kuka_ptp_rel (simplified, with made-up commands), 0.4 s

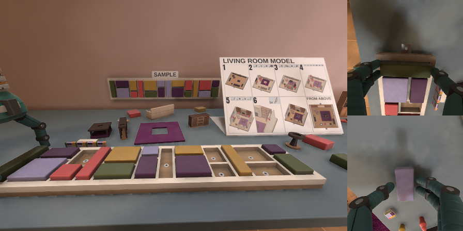R joints 94 96 -123 60 131 -58 2, 378 -697 30, -1 -1 -100, 84 -54 0, 41, tips 0 -30 146, 12 29 147, -12 28 147. L joints 101 77 -99 105 -85 64 40, 477 296 46, 1 -1 -100, 99 -12 1, 95, tips 0 58 146, 12 -54 147, -12 -54 147. Torso joints 446. Base. Camera 197 -14 228, 93 -14 -33, -15 -99 0

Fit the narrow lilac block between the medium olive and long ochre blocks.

R: PTP_REL {A1 -0.20, A2 -0.08, A3 0.09, A4 -0.15, A5 0.14, A6 0.04, A7 -0.12}
R: GRIP(17.0)
R: SET_thumb({thumb_x 0.0, thumb_y 11.7, thumb_z -2.5})
R: SET_index({index_x 0.0, index_y -9.3, index_z -1.7})
R: SET_middle({middle_x 0.0, middle_y -8.7, middle_z -1.6})
L: PTP_REL {A1 -0.11, A2 -0.06, A3 -0.04, A4 0.09, A5 -0.17, A6 -0.15, A7 0.18}
L: GRIP(81.6)
L: SET_thumb({thumb_x 0.0, thumb_y 15.5, thumb_z -0.6})
L: SET_index({index_x 0.0, index_y -12.1, index_z -0.3})
L: SET_middle({middle_x 0.0, middle_y -11.8, middle_z -0.3})
